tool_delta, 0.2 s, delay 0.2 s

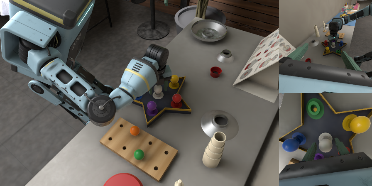R 27 777 678, 0 100 0, 97 0 23, 60. L 141 509 984, -11 35 -93, -92 32 23, 110. Base. Camera 838, -6 76 65, 100 8 0

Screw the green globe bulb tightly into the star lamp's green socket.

R500502474485498457500 L500500500 B500500500
